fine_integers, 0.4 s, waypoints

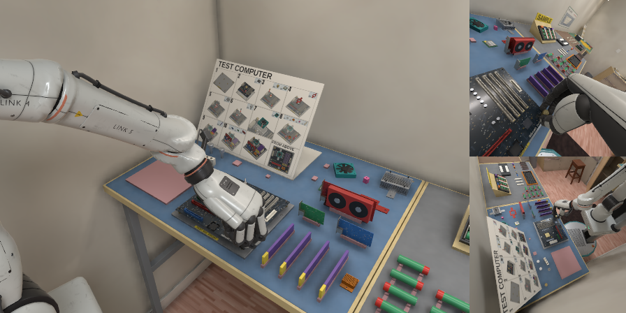R 515 9 49, 1 1 -100, 49 -87 0, 7, tips 21 51 177, 34 80 178, 8 80 177, -14 57 90, -30 56 81. Base. Camera 165 -453 667, 49 67 -56, 79 -61 -4
51480,873,4948,-30329,-8024,-239,743,2078,5129,17666,3372,8022,17793,843,7983,17741,-1433,5732,9029,-3011,5601,8137,0,0,0

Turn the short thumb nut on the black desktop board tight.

51695,795,4905,-30987,5110,-111,0,2278,7039,17076,3226,7219,17509,804,7307,17455,-1397,5838,8396,-2941,5759,7625,-1,-4,-1
